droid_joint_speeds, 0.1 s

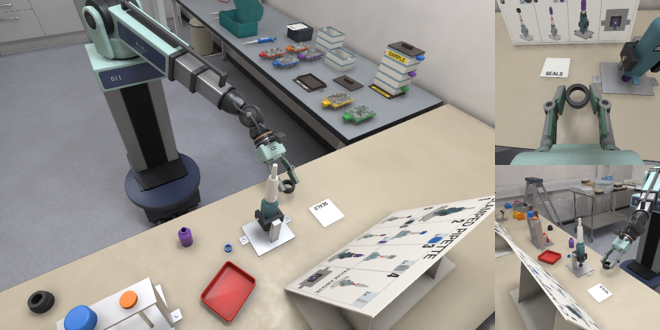R joints -25 73 65 84 -47 -24 -125, 770 266 64, 85 8 -53, 9 -100 0, 41. Torso joints 649. Base. Camera 1156 -105 681, -59 35 -72, 49 87 3

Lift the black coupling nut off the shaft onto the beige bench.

[0.01, -0.10, 0.014, 0.013, -0.12, 0.08, 0.10, 0.68, 0.000, 0.000, 0.000, 0.00]
